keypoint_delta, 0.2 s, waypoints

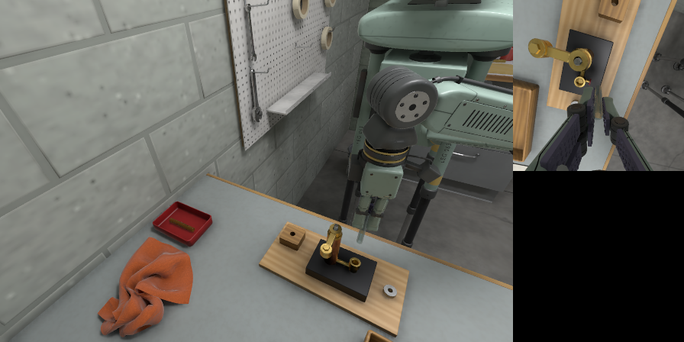R 185 397 347, 0 100 0, 29 0 96, 9. Base. Camera 559, -4 61 79, 100 7 0

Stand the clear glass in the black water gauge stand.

R489507474501500503499500495 B500500500
